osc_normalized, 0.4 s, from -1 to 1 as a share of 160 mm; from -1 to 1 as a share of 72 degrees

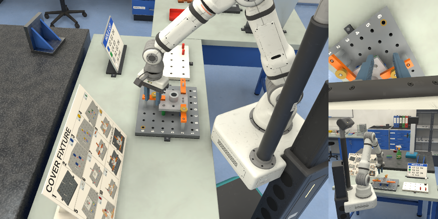R 319 387 979, 0 0 -100, 83 56 0, 38. Base. Camera -497 773 1816, 63 -34 -70, -44 -90 4

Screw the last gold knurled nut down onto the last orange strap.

[-0.600, 0.381, -0.037, -0.004, 0.000, 0.374, 0.14, 0.000, 0.000, 0.000]
